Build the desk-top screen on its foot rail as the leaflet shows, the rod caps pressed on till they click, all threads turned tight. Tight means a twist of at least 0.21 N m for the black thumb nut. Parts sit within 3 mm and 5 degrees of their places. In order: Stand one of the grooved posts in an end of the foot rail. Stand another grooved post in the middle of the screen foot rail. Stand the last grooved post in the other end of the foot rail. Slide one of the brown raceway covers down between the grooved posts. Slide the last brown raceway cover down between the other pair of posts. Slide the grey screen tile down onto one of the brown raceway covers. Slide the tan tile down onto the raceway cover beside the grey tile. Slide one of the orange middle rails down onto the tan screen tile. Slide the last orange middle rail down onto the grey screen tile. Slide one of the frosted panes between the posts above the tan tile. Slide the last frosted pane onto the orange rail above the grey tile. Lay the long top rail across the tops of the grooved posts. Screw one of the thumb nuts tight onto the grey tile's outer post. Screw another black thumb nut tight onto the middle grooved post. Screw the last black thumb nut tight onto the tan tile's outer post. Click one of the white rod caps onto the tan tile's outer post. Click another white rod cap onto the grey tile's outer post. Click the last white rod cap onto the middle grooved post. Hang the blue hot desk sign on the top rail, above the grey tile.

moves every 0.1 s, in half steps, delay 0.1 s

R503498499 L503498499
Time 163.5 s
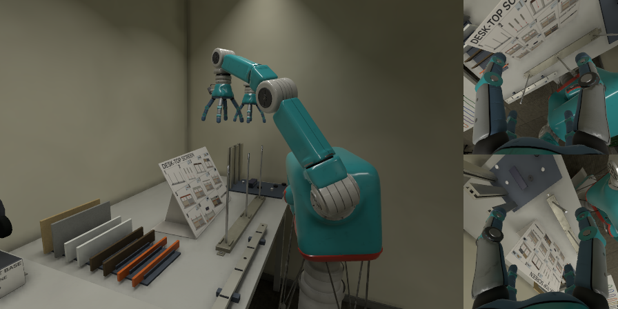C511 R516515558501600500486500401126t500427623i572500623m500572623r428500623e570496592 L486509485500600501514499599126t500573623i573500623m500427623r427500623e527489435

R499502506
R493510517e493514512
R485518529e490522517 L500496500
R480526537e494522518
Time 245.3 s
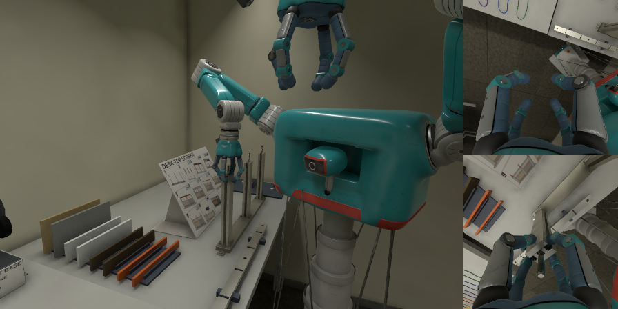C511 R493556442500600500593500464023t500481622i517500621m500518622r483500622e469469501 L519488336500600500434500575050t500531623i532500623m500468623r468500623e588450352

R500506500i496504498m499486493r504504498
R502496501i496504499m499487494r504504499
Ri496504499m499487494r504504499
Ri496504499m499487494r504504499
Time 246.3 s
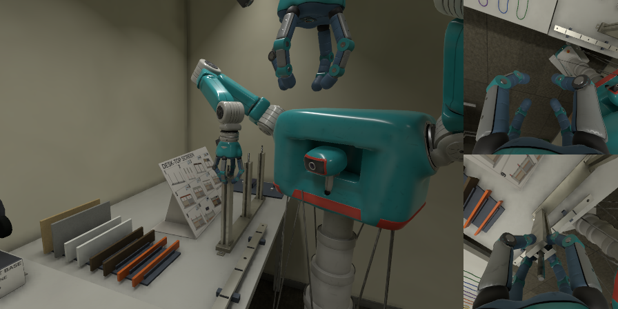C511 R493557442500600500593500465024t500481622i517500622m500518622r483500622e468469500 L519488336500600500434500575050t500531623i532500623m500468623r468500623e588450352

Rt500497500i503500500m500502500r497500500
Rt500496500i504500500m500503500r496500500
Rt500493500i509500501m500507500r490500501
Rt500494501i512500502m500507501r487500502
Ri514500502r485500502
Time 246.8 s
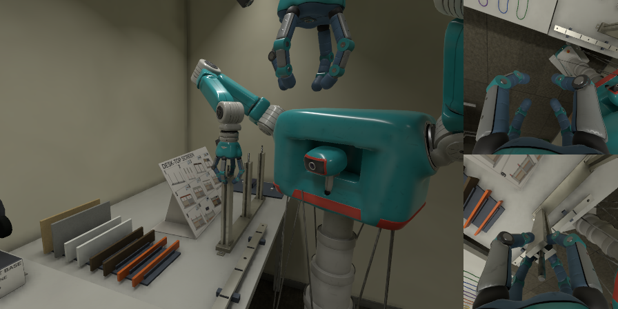C511 R493557441500600500593500464032t500477622i518500621m500522622r483500621e468469500 L519488335500600500434500575050t500531623i532500623m500468623r468500623e588450352

Rt500498501i515500502m500504501r489500502
Ri515500502r497500501
Rt500499500i513500502r501500500
Rt500499500i500500501
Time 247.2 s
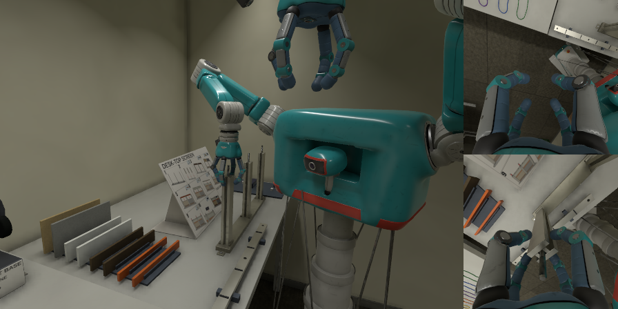C511 R493557441500600500593500464042t500472623i531500623m500528623r469500623e468469500 L519488335500600500434500575050t500531623i532500623m500468623r468500623e588450352

Ri495500500r502500500
hold
Ri496500499
R502488501t500501500i497500499m500499500r501500500
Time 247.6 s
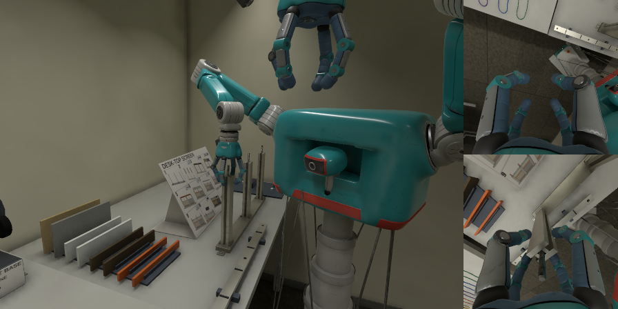C511 R493557441500600500593500464043t500472623i531500624m500528623r471500623e468469500 L519488335500600500434500575050t500531623i532500623m500468623r468500623e588450352

R502468501t500506498i490500497m500491497r509500497
R502444501t500501500i499500500m500498500r502500500
R503422502t500505499i492500498m500492498r508500498
R488420497500496500500t500514495i481500492m500481492r519500492
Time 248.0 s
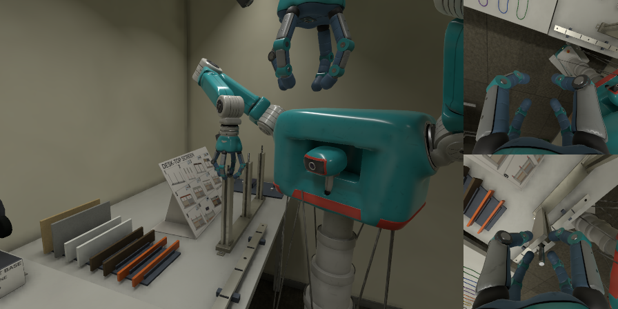C511 R493551441500600500593500464035t500475622i525500622m500524622r476500622e470468504 L519488335500600500434500575050t500531623i532500623m500468623r468500623e588450352

R452450488500484500500t500501500i499500500m500499500r502500500
R423490480500476500500t500495502i506500503m500507503r493500503e492512502
R415526478500474500500
R420546478499476502500
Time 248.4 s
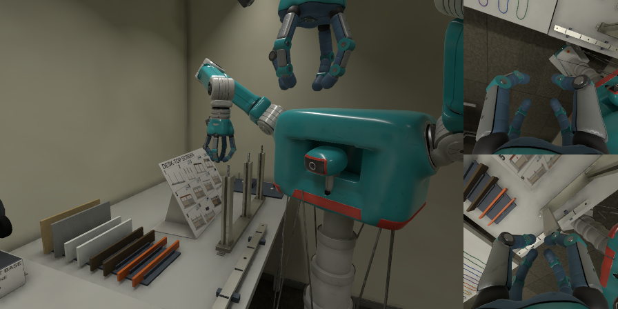C511 R484540439500600500597500474027t500478622i519500621m500519621r482500621e471467508 L519488336500600500434500575050t500531623i532500623m500468623r468500623e588450352

R426558480499478502500
R428564481499478502500m500501500r499500500
R428566481500476500500
R428564481500478500500
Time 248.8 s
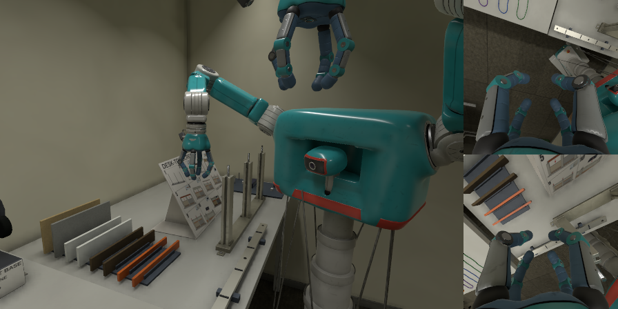C511 R466553434500600500600500492038t500474623i525500623m500525623r474500623e466474503 L519488336500600500434500575050t500531623i532500623m500468623r468500623e588450352

R428564481499478502500
R428564481499478502500
R428564481499478502500e482540457
R429564479499478502500
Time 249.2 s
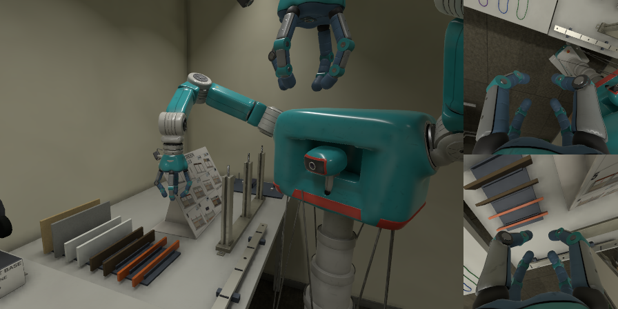C511 R450568430501600500600499509038t500474623i525500623m500525623r474500623e460483495 L519488335500600500434500575050t500531623i532500623m500468623r468500623e588450352

R431564480499478502500
R431562483499478502500
R436558483499480502500
R446548485499482502500
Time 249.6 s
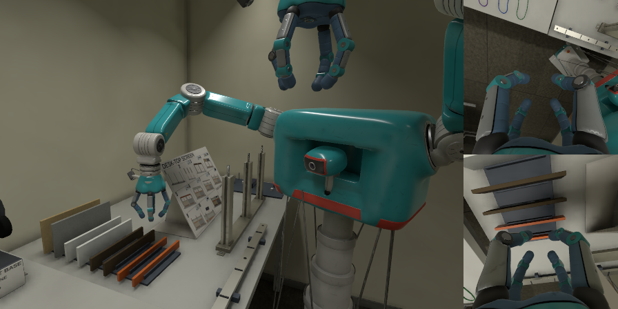C511 R432585425500600500596500528038t500474623i525500623m500525623r474500623e456498483 L519488335500600500434500575050t500531623i532500623m500468623r468500623e588450352

R458536489499486502500
R467526492499490502500
R477520496500494500500
R486512496500496500500
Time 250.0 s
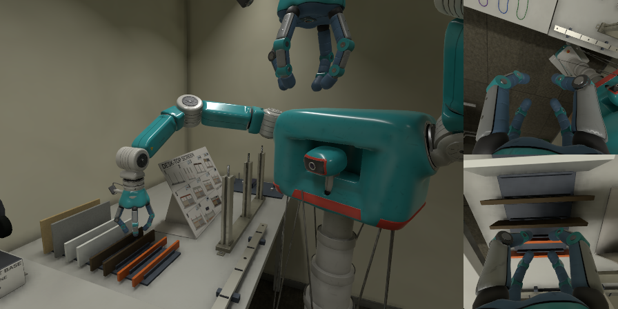C511 R424593423500600500593500536038t500474623i525500623m500525623r474500623e456504478 L519488335500600500434500575050t500531623i532500623m500468623r468500623e588450352

R495504497
hold
hold
hold
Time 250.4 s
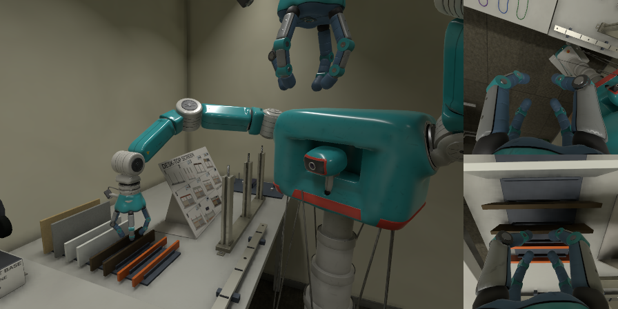C511 R422595422500600500592500538038t500474623i525500623m500525623r474500623e456507476 L519488335500600500434500575050t500531623i532500623m500468623r468500623e588450352

hold
R499496502
hold
R500496500
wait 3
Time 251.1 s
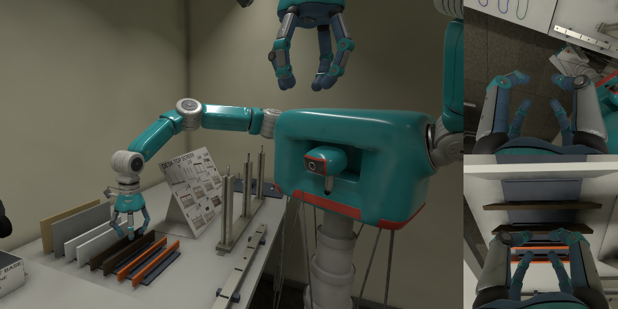C511 R422595422500600500592500538038t500474623i525500623m500525623r474500623e456507476 L519488335500600500434500575050t500531623i532500623m500468623r468500623e588450352

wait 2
R501516503500498500500
R500534504
R500542504499498502500
R500538504
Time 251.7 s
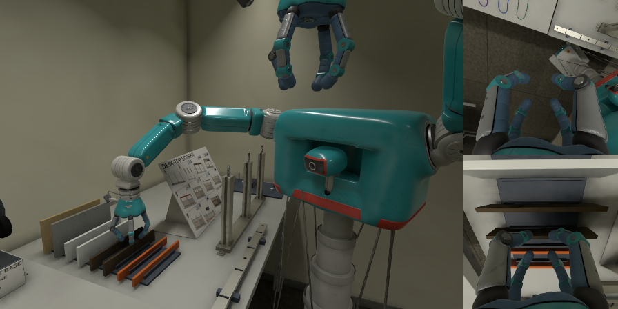C511 R421601422500600500592500539038t500474623i525500623m500525623r474500623e456511475 L519488335500600500434500575050t500531623i532500623m500468623r468500623e588450352

R501530503
R502522501
R502516501
R499510502
